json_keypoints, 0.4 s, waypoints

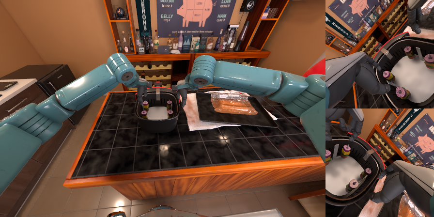R 524 -137 293, 1 0 -100, 100 6 1, 33, tips 15 13 124, 15 80 126, 6 43 75. L 559 47 293, 0 -1 -100, -97 23 0, 33, tips 15 -13 124, 16 -80 125, 7 -43 74. Base. Head -6 43. Camera 116 -8 629, 73 -7 -68, -10 -100 0
{"right": {"points": [523.4, -137.8, 413.0, 497.8, -139.0, 292.8, 550.9, -135.6, 293.2], "thumb": [15.0, 13.4, 124.3], "index": [15.2, 80.0, 125.7], "middle": [6.3, 43.2, 74.6]}, "left": {"points": [559.4, 47.4, 413.3, 533.3, 52.9, 293.3, 585.1, 40.5, 293.3], "thumb": [15.1, -13.5, 124.1], "index": [15.6, -80.3, 125.5], "middle": [6.5, -43.2, 73.8]}, "base": [0.0, 0.0, 0.000], "head": [-0.097, 0.750]}

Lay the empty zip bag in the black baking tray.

{"right": {"points": [520.8, -144.6, 413.0, 494.6, -139.5, 293.0, 547.2, -150.4, 293.0], "thumb": [15.2, 13.7, 124.4], "index": [15.3, 80.3, 125.7], "middle": [6.3, 43.6, 74.1]}, "left": {"points": [558.9, 47.4, 413.3, 532.6, 52.1, 293.3, 584.9, 41.3, 293.3], "thumb": [15.2, -13.4, 124.1], "index": [15.6, -80.5, 125.5], "middle": [6.5, -43.6, 73.0]}, "base": [0.0, -1.5, 0.000]}
